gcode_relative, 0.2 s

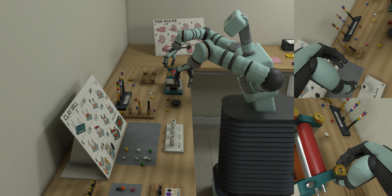R 535 -170 122, 0 0 -100, 85 53 0, 19, tips 8 24 103, 20 54 104, 6 56 105. L 452 360 227, 0 0 -100, -90 43 0, 40, tips 12 -13 104, 20 -66 105, 5 -66 105. Base. Camera 468 1680 783, 10 -90 -43, -99 -10 -2

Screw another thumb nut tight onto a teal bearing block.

T1 G91 G1 X0.0 Y0.0 Z0.0 A0.0 B0.0 C0.0 S3.7
T1 M100 (thumb) 1.6 0.2 0.8
T2 G91 G1 X0.0 Y0.0 Z0.0 A0.0 B0.0 C0.0 S39.9
